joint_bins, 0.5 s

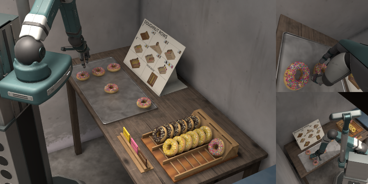R joints -93 52 113 -22 -6, 23 533 877, 6 2 -100, -13 99 1, 21, tips 15 22 124, 15 72 126, 7 43 74. Torso joints 753. Base. Camera 836 -1046 1903, -25 78 -57, 95 31 1

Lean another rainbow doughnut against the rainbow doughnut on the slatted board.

124 130 122 134 124 54 128 128 128 128 128 128 128 128 128 128 128 128 128
